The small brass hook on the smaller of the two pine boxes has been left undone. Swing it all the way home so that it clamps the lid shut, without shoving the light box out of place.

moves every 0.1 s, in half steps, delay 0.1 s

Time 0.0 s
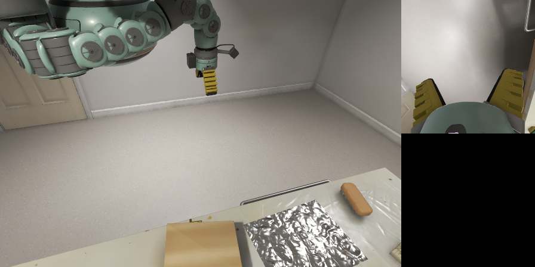C539 R508575413503600504525503403087e471527391

hold
R500500489498516501500
R501502474496540501500
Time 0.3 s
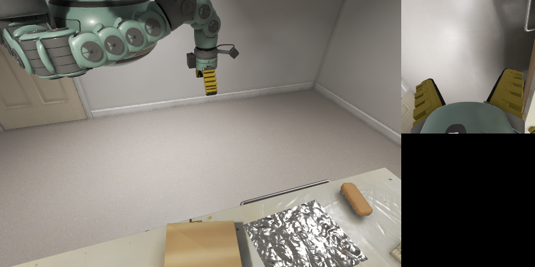C539 R508575413503600503524503403087e471527391

R504504452496572500500
R504506435493598498500
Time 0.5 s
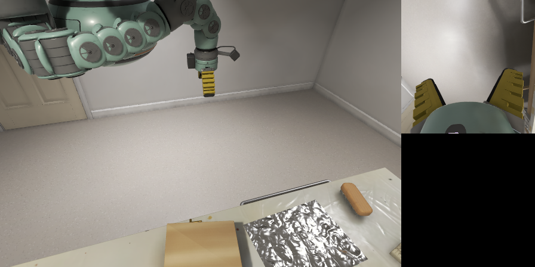C539 R508575410503600502507501400087e471527390

R505508426493614498500
R506508423492618496500
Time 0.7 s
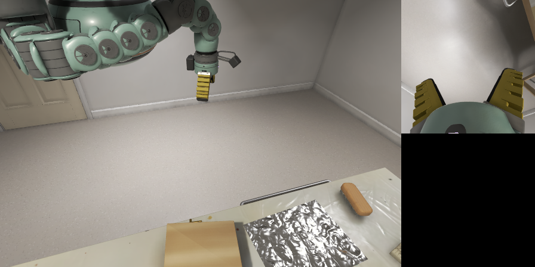C539 R508576405503600499480500402087e470528387

R506508425493616492500e496522472
R505506428492612490500e494522477
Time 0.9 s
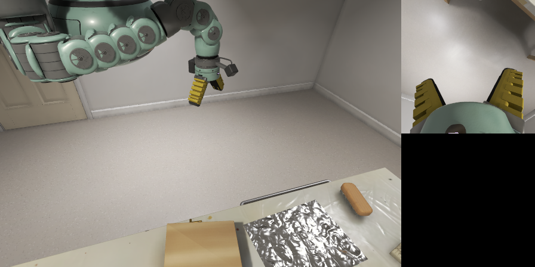C539 R509577395503600494434498425087e470529383

R504508430494610489500
R505510426493614488500
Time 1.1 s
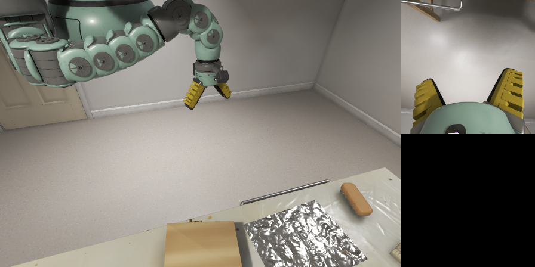C539 R509577389504600491415499447087e469531381

R505508426494616485500
R505506426493616481500e495504470
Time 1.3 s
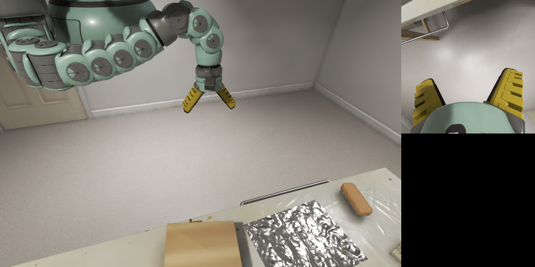C539 R509578382504599488401502484087e469533378

R506506423492616479500e496488461
R505508421492616477500e496474459
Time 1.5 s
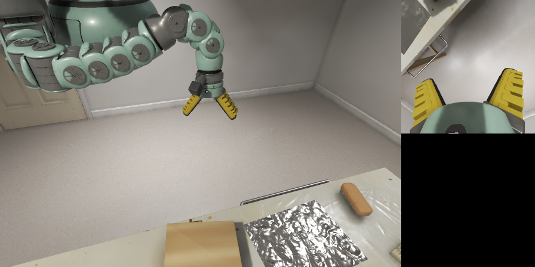C539 R510579372505598482406511534087e468534375

R503508422493616475500
R504506424494616472500
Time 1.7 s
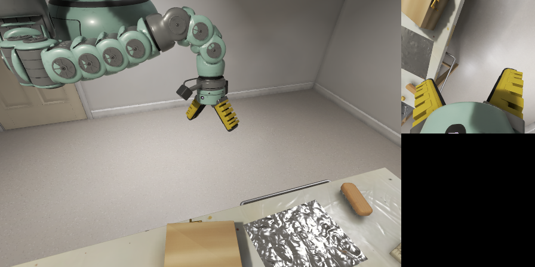C539 R510580366504598479422516560087e468531371

R505508426496616467500
R506508425494614466500
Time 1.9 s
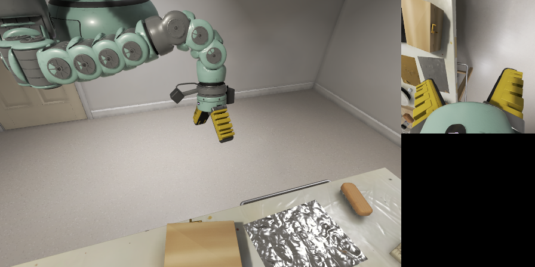C539 R511581356504597474463525589087e468532368

R504508424493614464500
R506508425494612462500e502506470
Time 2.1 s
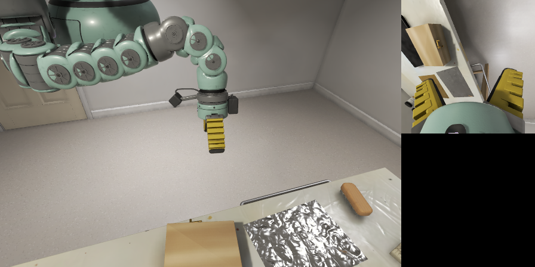C539 R511581349505595470504530595087e468534365

R504508424496612459500e500502466
R504506419496612459500e505500468
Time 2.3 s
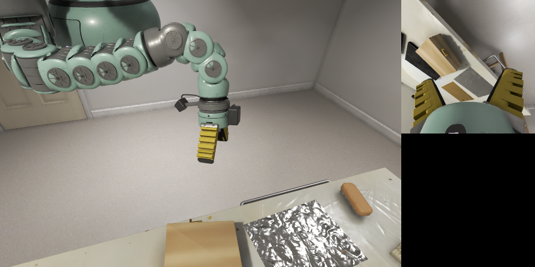C539 R512582341506594466544528585087e468535363

R505508428496604459500e508516476
R505506434496594459500e505520479
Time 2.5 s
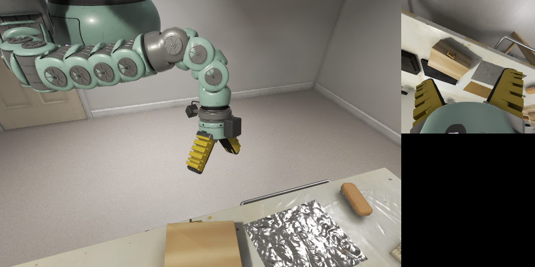C539 R512583333505593463577520561087e469535359

R502504448496578465500e507528489
R501502463497556475500e506520498
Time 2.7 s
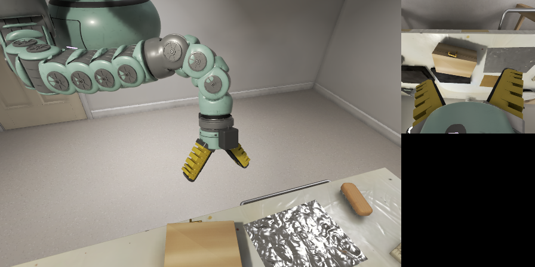C539 R512584327506591460594509534087e469538357

R501504478499532485500
R502500489497514492500
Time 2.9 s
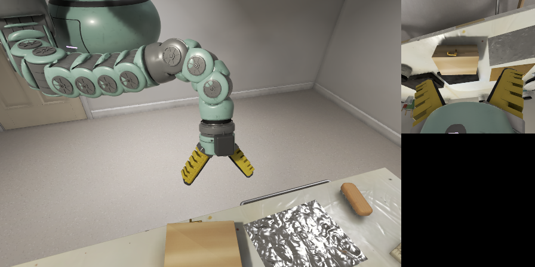C539 R512584323505591458599502517087e470540357

hold
hold
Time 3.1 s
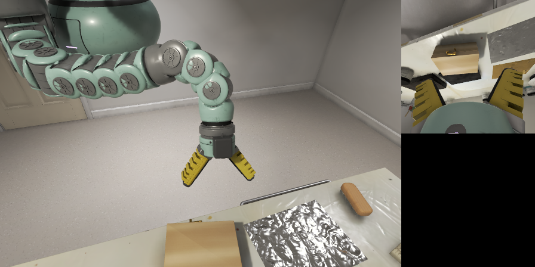C539 R512584322506590457599500513087e470541356

hold
R499504498
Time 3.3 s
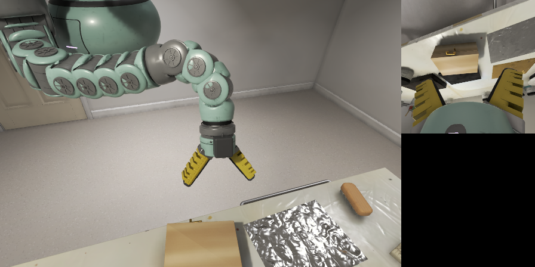C539 R512584322506590457599500513087e470541357

R500514500e499514498
R498530501e500532500
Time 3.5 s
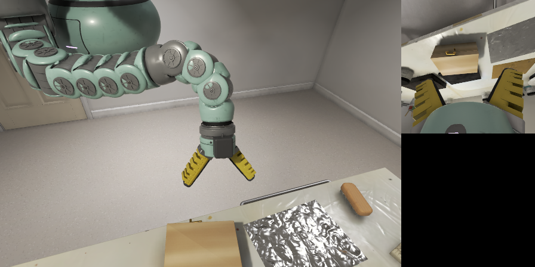C539 R512584322506590457599500513087e470541356

R498546501e498544501
R500550500e500546500
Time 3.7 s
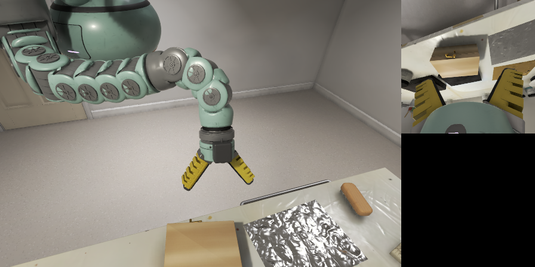C539 R512588323506590457599500513087e470544356

R499550498e499546498
R501546502e500546500
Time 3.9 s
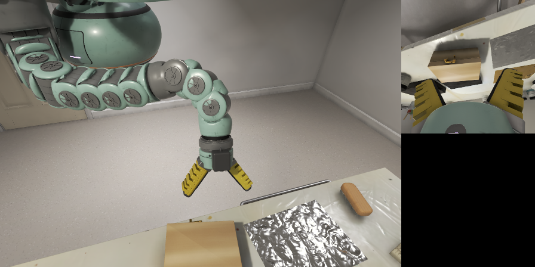C539 R512594322505590457599500513087e470548356

R500542500e500544500
R500540500e500542500
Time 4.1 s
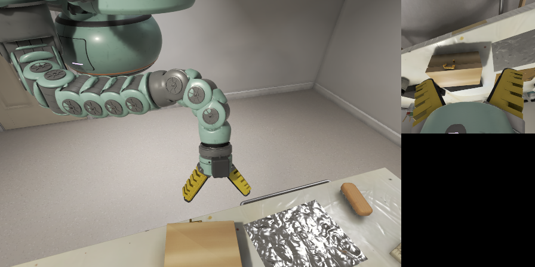C539 R512598323506590457599500513087e470553356

R502540499e500542500
R500536500e502540499
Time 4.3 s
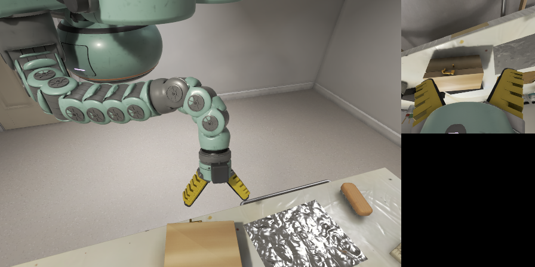C539 R512603322506590457599500513087e470557357

R500522500e500526500
hold
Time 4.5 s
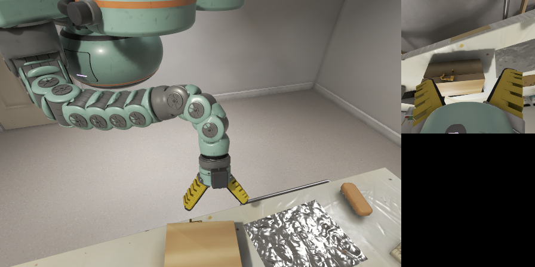C539 R512606322506590457599500513087e470562357

hold
hold
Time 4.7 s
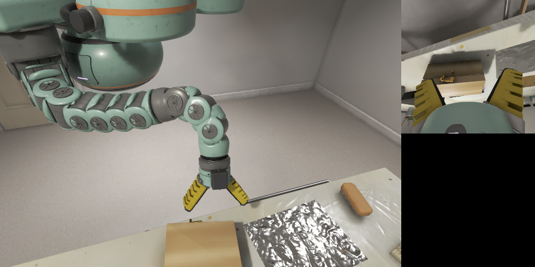C539 R512606322506590457599500513087e470563356

hold
hold
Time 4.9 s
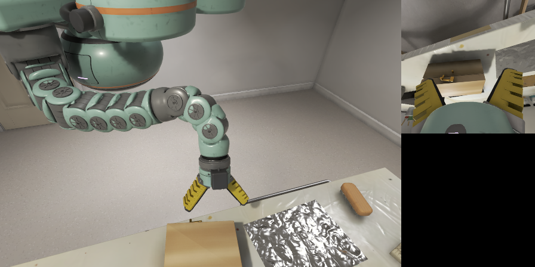C539 R512606322506590457599500513087e470563356

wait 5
R499502498
R498514488
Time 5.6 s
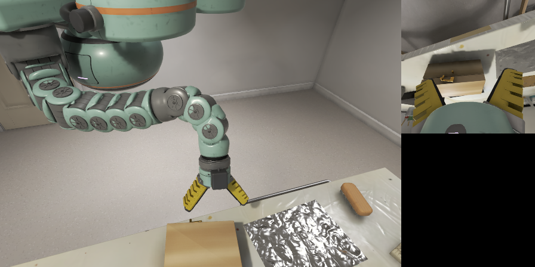C539 R512606322506590457599500513087e470563356

R497526475500502500500
R497530480
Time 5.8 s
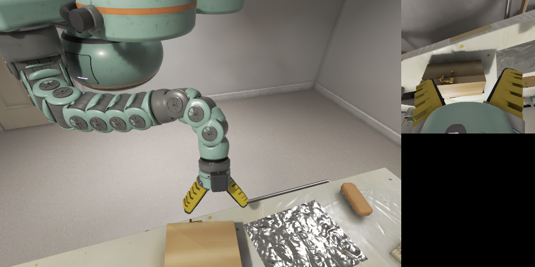C539 R512607322506590457599500513087e470563356

R502524493
R501524502
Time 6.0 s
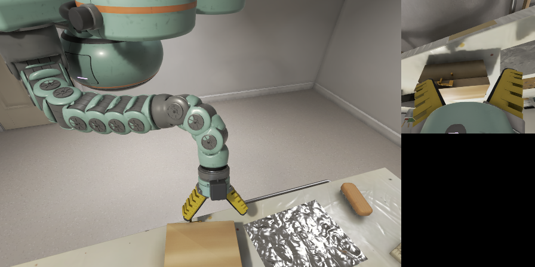C539 R512611319505590457599500512087e470564354

R500522500
R500522500
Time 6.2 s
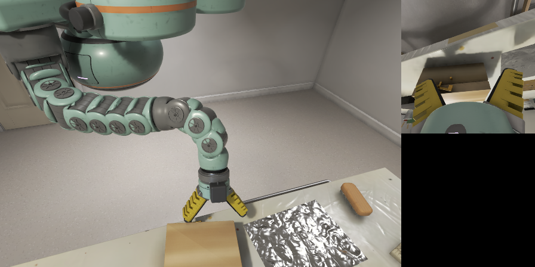C539 R512613319505590457599500512087e470566354

R503520501
R506520500
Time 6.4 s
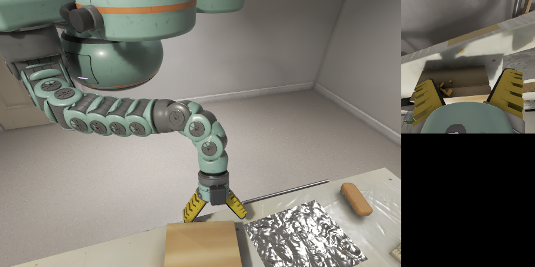C539 R512615319505590457599500512087e470567354

R509518501
R509514501
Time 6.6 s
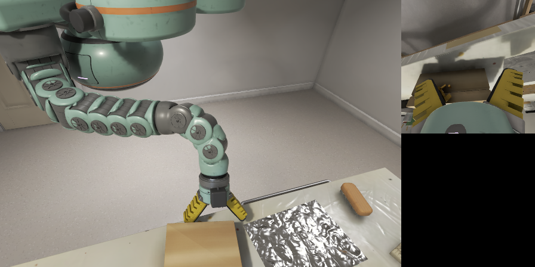C539 R513617319505590457599500512087e471568355

R509512501
R509510501
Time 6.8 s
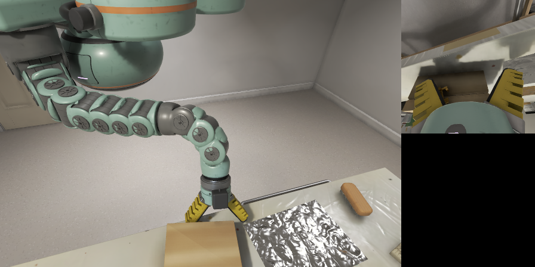C539 R513619319505590457599500512087e472568355

R509508501
hold
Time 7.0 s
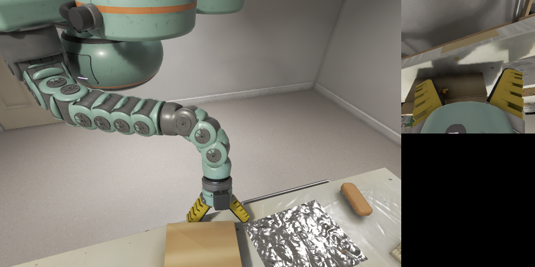C539 R514620319505590457599500512087e473567355

R504504500
hold
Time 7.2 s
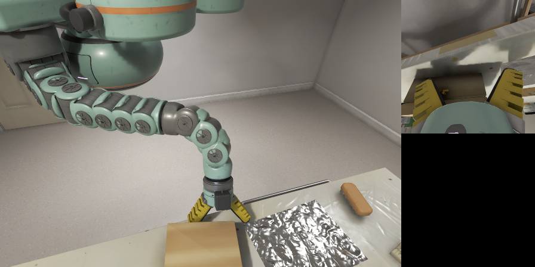C539 R515620319505590457599500512087e474567355

hold
hold
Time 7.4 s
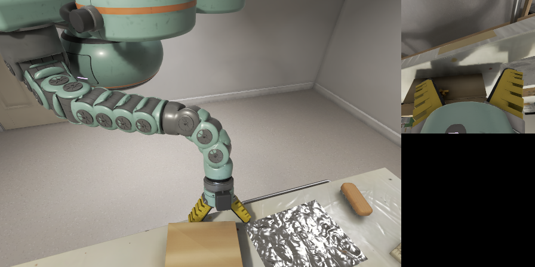C539 R515620319505590457599500512087e474566355

hold
hold
R497494503
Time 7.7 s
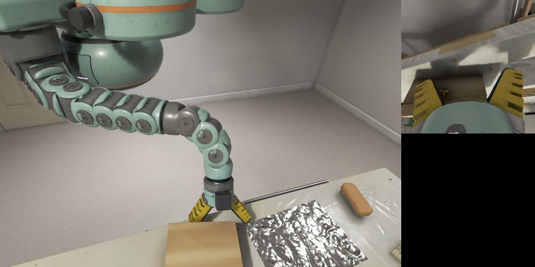C539 R515620319505590457599500512087e474566355

R493482509
R488464519
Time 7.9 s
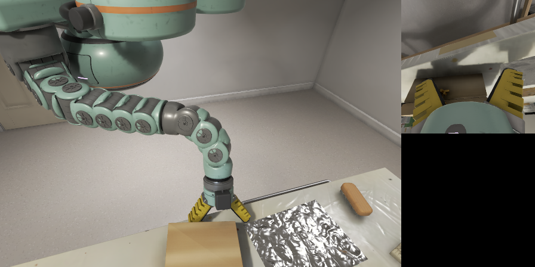C539 R515619320505590457599500512087e474567355

R488446532
R489430545
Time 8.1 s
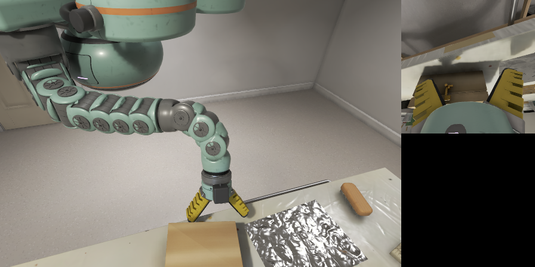C539 R513615322505590457599500513087e472567356

R492418552e490448519
R495424549e490430514
